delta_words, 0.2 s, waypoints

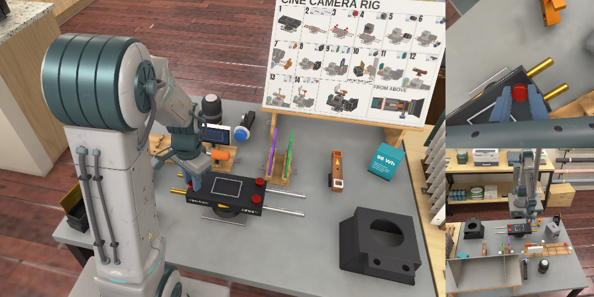R -95 667 540, 0 100 0, -73 0 69, 23. Base. Camera 795, -2 71 71, 100 2 0

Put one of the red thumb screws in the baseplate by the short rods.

R down 7 close 23 B500500500
